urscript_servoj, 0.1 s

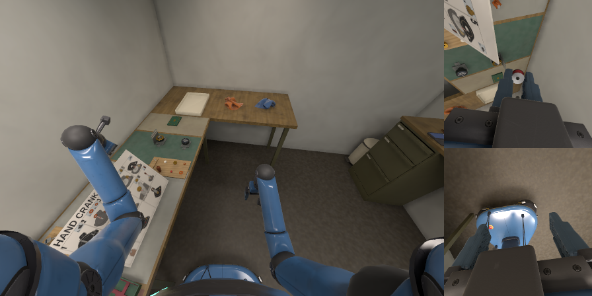R joints -6 7 108 0 -115 6, 462 -173 61, 0 0 -100, 0 -100 0, 94. L joints 31 31 120 0 -110 129, 552 497 340, 56 34 -75, 18 84 51, 19. Torso joints 736. Base. Camera 111 1 803, 69 1 -72, 1 -100 0
servoj([-0.1105, 0.1215, 1.8842, 0.0000, -2.0059, 0.1105]) # right
rq_move(0) # right
servoj([0.5363, 0.5388, 2.1014, -0.0039, -1.9223, 2.2499]) # left
rq_move(204) # left
set_torso([0.736])
set_base([0.000, 0.000, 0.0000])

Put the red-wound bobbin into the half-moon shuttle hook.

servoj([-0.1099, 0.1194, 1.8880, 0.0002, -2.0067, 0.1100]) # right
servoj([0.5368, 0.5380, 2.1058, -0.0032, -1.9248, 2.2498]) # left
rq_move(255) # left
set_base([0.034, -0.016, -0.0252])
